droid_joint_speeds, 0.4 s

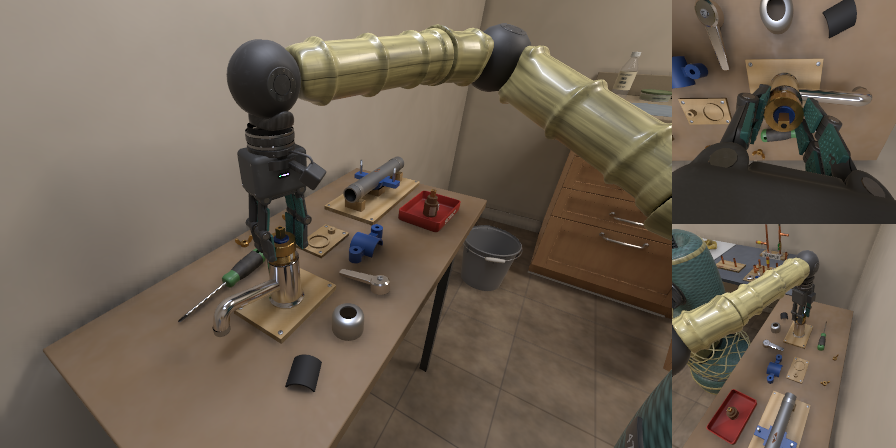R joints 114 30 81 106 -69 -88 -89, 667 -2 915, 1 -1 -100, 29 96 0, 45. Torso joints 416. Camera 351 297 1199, 49 -70 -52, -82 -58 0

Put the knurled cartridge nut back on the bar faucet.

[-0.01, 0.00, -0.01, 0.01, -0.01, 0.01, 0.00, 0.69, 0.000]
